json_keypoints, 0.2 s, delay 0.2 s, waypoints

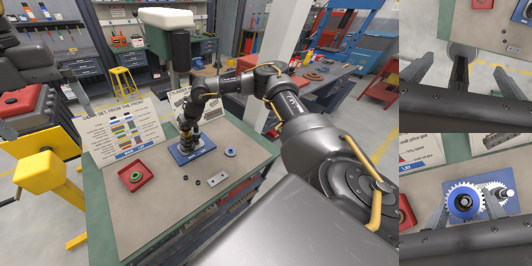R 654 -330 217, 50 -1 -87, -2 -100 0, 58. L 455 55 555, 0 0 -100, 0 -100 0, 110. Base. Head -35 43. Camera 119 -49 723, 60 -42 -68, -57 -82 0
{"right": {"points": [594.1, -328.6, 320.9, 654.5, -291.5, 216.6, 652.6, -369.2, 216.9]}, "left": {"points": [454.9, 55.2, 674.5, 454.9, -9.8, 554.5, 454.8, 120.2, 554.6]}, "base": [0.0, 0.0, 0.000], "head": [-0.610, 0.749]}

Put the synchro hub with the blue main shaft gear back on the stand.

{"right": {"points": [593.2, -328.8, 295.0, 653.9, -295.9, 191.2, 652.6, -363.5, 191.1]}, "left": {"points": [454.2, 55.4, 674.7, 454.3, -9.7, 554.7, 454.2, 120.3, 554.7]}, "base": [0.7, 0.0, 0.000]}
